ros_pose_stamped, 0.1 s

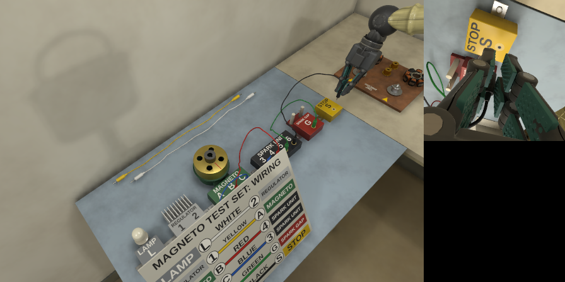R 592 -711 903, 5 39 -92, -100 5 -3, 11. Camera 371 102 1626, 45 -38 -81, -71 -70 -7
pose: {position: {x: 0.5923, y: -0.7107, z: 0.9032}, orientation: {x: -0.676, y: 0.709, z: 0.126, w: 0.154}}
gripper: {position: 0.0109}

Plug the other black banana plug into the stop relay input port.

pose: {position: {x: 0.5918, y: -0.7109, z: 0.8991}, orientation: {x: -0.676, y: 0.709, z: 0.127, w: 0.155}}
gripper: {position: 0.0000}
